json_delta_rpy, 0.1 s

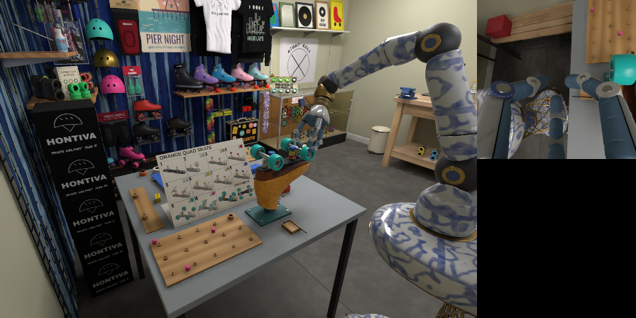R 469 43 1124, -4 70 -72, 56 -58 -60, 27, tips 0 -22 146, 19 11 146, -19 10 147. Base. Camera 194 829 1424, 53 -75 -40, -81 -58 0

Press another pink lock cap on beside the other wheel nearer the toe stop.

{"base": {"forward": 11.1, "left": 30.9, "turn_left": -1.7}}
